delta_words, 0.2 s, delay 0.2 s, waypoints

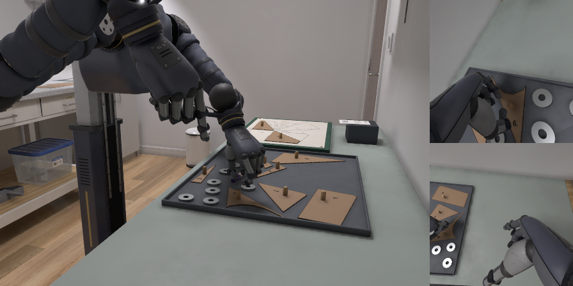R -59 109 580, -8 84 54, 74 41 -53, 72, tips 15 -12 123, 15 106 124, 6 44 75, -10 40 66, -21 39 60. L 63 316 810, 0 100 0, -51 0 86, 11, tips 17 -29 106, 17 -66 108, 6 -44 74, -9 -41 66, -21 -39 59. Base. Camera 363, 0 26 97, 100 0 0

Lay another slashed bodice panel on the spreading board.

R up 1 tipaway 0t500500500i501500500m500500500r500500500l500500500 L left 2 down 9 near 4 tipaway 0 open 1t500501501i500500500m500500500r500500499l500500500 B500500500
